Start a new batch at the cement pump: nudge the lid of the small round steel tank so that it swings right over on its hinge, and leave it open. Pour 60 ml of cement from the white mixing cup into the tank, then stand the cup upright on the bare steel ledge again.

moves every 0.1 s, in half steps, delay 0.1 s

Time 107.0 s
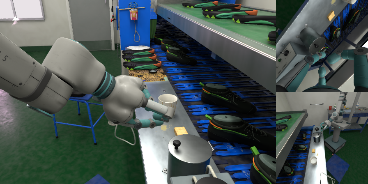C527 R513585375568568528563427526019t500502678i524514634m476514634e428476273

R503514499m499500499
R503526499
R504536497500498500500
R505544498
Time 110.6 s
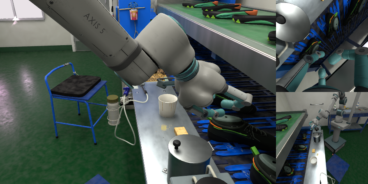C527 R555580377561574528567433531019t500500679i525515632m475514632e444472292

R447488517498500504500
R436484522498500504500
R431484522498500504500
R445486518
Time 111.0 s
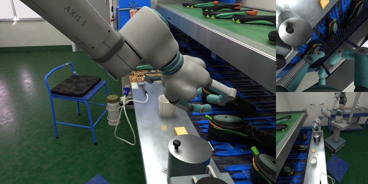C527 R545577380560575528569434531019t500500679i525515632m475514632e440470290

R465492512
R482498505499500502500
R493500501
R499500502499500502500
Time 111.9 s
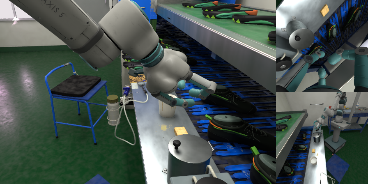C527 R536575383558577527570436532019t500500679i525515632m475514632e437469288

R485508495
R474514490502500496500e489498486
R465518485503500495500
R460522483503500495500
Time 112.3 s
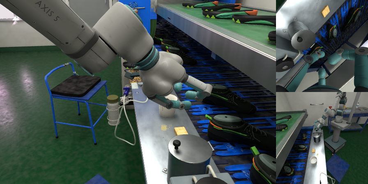C527 R532577382560575527569434532019t500500679i525515632m475514632e435469286

R458526482503500495500
R458530482503498495500
R460530483503498495500
R462534482503500495500
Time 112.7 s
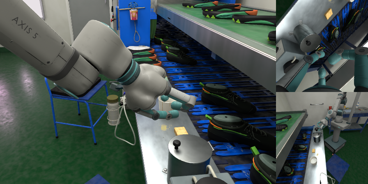C527 R523582378563572529565431530019t500500679i525515632m475514632e431471280

R466538483503500495500
R471542486
R479546488501500498500
R491550491501500498500
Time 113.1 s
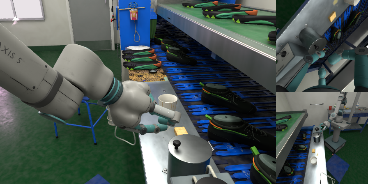C527 R516590374566569530563428529019t500500679i525515632m475514632e429476277

R500552496
R508552497
R512550499
R512546499
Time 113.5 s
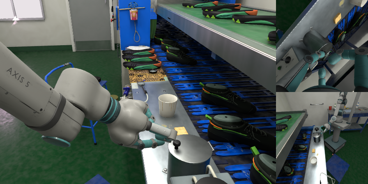C527 R515602373567568530562427529019t500500679i525515632m475514632e431481280

R513538500503498499500
R515524501e510516511
R515510501e509504509
R511494501e504498502
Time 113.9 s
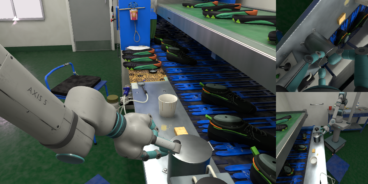C527 R518610373567568531561427529019t500500679i525515632m475514632e434487283

R508482502e497492496
R508476502e496490494
R506472501
R506468501t500507496
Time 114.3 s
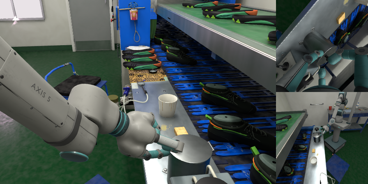C527 R520608373566568531562427529022t500494682i525515632m475514632e434485283

R508464502t500509495
R513460502t500510495
R517452502t500511494
R527448504t500510495
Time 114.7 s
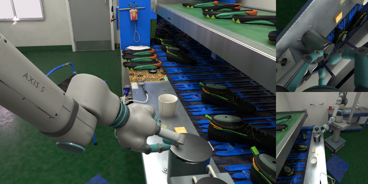C527 R520602373566568531562427529021t500496681i525515632m475514632e432482280

R535444506t500507496
R544444506t500502499
R548448506t500499501
R556454505497502501500t500497502
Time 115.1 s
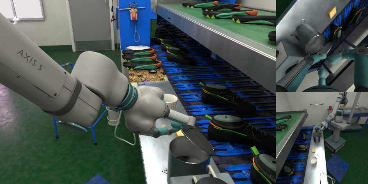C527 R526590374566568532562427529024t500508674i525515632m475514632e431477279

R560462505498502504500t500496503
R566470505497500505500t500495503
R570476507497500505500t500494504
R566486505497500505500t500495503
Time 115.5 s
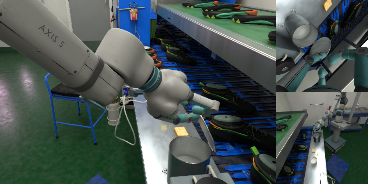C527 R539581375565570530564429530021t500504677i525515632m475514632e435473283

R560492505497500505500t500496502
R551498505t500499500
R540500504497502501500
R528500502497502501500t500501499
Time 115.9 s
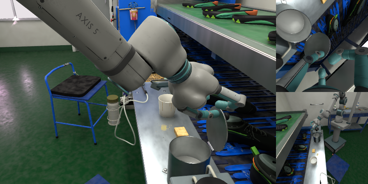C527 R552580376561573529566432531020t500499680i525515632m475514632e443471290

R516500503499500502500
R500498504
R481494507
R458490513499500502500
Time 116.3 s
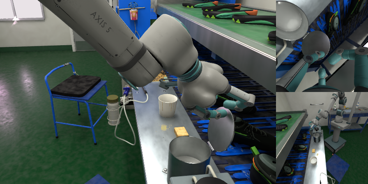C527 R556580377561574528567433531019t500500679i525515632m475514632e446471293

R440486518498500504500
R434484521498500504500
R435486520498500504500
R450490516
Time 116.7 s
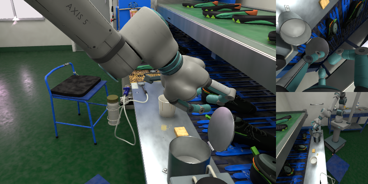C527 R544577380559575528568434532019t500500679i525515632m475514632e441469291

R471494510
R487498505499500502500
hold
hold
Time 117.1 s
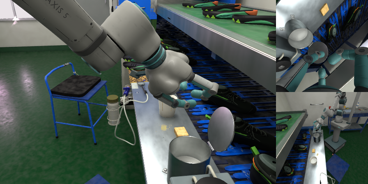C527 R537576383559576527569435532019t500500679i525515632m475514632e438468289

hold
Rt500499501m500500501
Rt500485506i504502513m496502514
Rt500450512i521512538m479512538
Rt500418505i549528545m451528545
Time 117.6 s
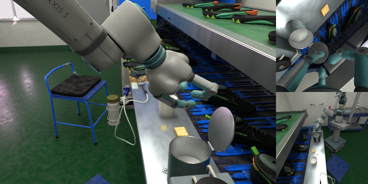C527 R537576383558576527569436532023t500496681i526515636m474515636e438468289

Rt500417493i558534529m442534529
Rt500447489i540523509m460523509
Rt500475492i518510500m482511499
Ri508505498m492505498
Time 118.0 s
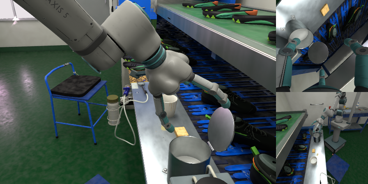C527 R537576383558576527569436532174t500402682i583548680m416548681e438468289

Ri505503499
Rt500506499i496498499m504498499
R500500509500498500500t500513500i490494500m510494500
R500502522500496500500t500513500i490494500m510494500
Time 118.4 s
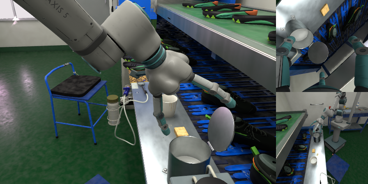C527 R537576383558576527569436532184t500396679i589552679m411552679e438468289

R500504542499492502500t500509500i491495500m509495500
R499506562499488502500t500506500i491495500m509495500
R498508581497484501500t500504500i491495500m509495500
R499512595497482501500t500505500i491495500m509495500
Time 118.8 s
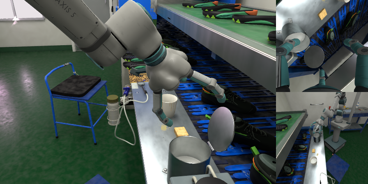C527 R537577392556577530568436537156t500411679i576544679m424544679e441469295

R499514599498482504500t500507500i491495500m509495500
R499516599498480504500t500508500i497498500m503498500
R498518601498480504500t500508500i497498500m504498500
R500522600498480504500t500502500i500499500m501500500
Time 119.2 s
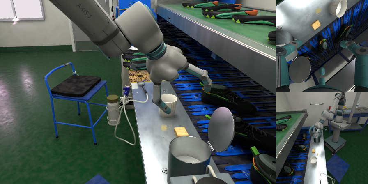C527 R536580414550579536563439547136t500419679i566538679m434538679e447474310

R499526599498480504500t500502500i491495500m509495500
R499528598496480505500i498499500m501499500
R500532596496480505500i499499500m501499500
R499536595496480505500t500503500i503502500m497501500
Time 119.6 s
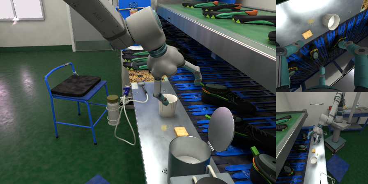C527 R536586436542582540557442558125t500423679i561535679m439535679e452483326

R499540589496480505500
R500540582496482505500
R500540573496484505500
R499540566496486505500
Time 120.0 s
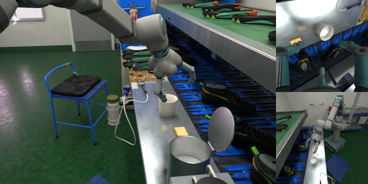C527 R535595456532585542550447568127t500426679i564537679m437536679e457500341

R500538560496486505500
R500536551496488505500
R501532543496490503500
R501528534496492503500
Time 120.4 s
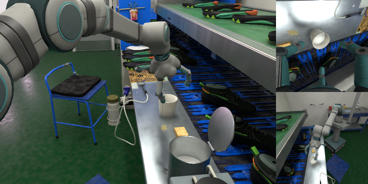C527 R535603469525588541545452575127t500426679i564537679m437536679e461519352

R501522525499494502500
R501514516499496502500
hold
hold
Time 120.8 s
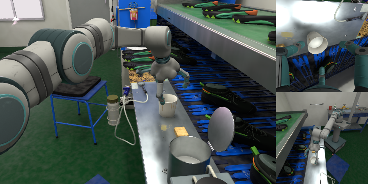C527 R535609475521589540542455579127t500426679i564537679m437536679e463536356

hold
hold
R500508500t500509500i493496500m508496500
R499518502t500512500i490494500m510495500
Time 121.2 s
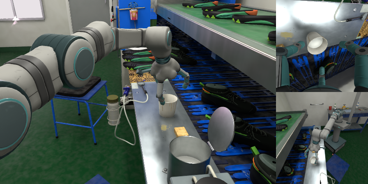C527 R535609475521589540542455579127t500426679i564537679m437536679e463537357

R500534500
R500546500t500505499i492495499m508495499
R500556500i498499500m502499500
R499558502
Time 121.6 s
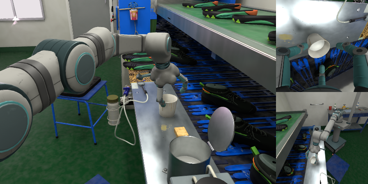C527 R535616475521589540542455579104t500438679i554531679m447531679e463541357

R500552500m498501500
R502542501
R502530501
R500520500
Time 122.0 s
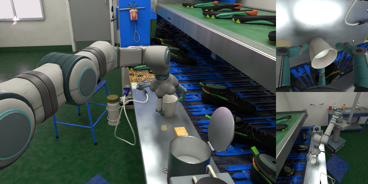C527 R535627475521589540542455579103t500439678i553531679m447531679e463548358

R500508500
hold
hold
hold
